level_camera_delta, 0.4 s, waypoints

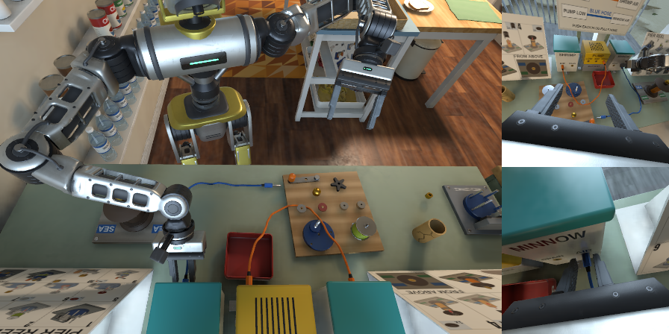R -145 659 96, 1 78 -62, -100 0 -2, 29. L 239 414 400, -25 57 -78, -95 0 31, 80. Base. Camera 742, 2 84 54, 100 -3 0

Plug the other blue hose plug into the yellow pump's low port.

R535428597499465500500 L500500500 B500500500
